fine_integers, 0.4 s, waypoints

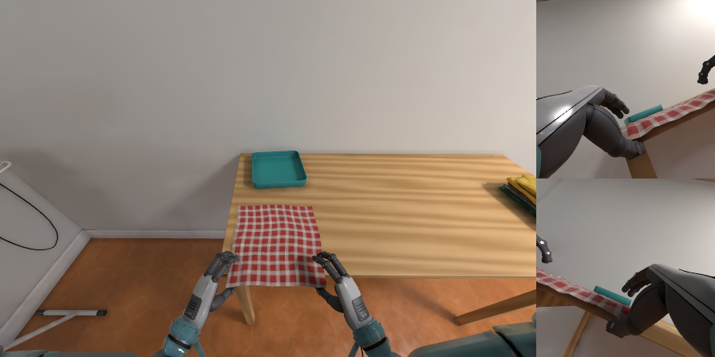R 372 -130 8, 72 49 -48, 56 -1 83, 59, tips 15 10 125, 21 84 126, 4 85 125. L 373 92 7, 71 -51 -49, -57 0 -82, 60, tips 15 -9 125, 21 -84 126, 4 -84 125. Base. Head 0 43. Camera 174 0 530, 73 0 -68, 0 -100 0
37151,-12977,839,14911,19588,13764,5931,1513,986,12465,2084,8370,12581,449,8464,12513,37266,9221,724,-14784,19841,-13841,5969,1527,-933,12458,2070,-8366,12587,402,-8439,12527,0,0,0,13,7518

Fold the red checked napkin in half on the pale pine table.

37151,-12977,1639,14948,19594,13759,5985,1529,950,12466,2080,8393,12581,447,8524,12513,37266,9221,1524,-14832,19795,-13678,5963,1462,-901,12464,2068,-8389,12587,401,-8394,12527,12,8,-1,144,7533
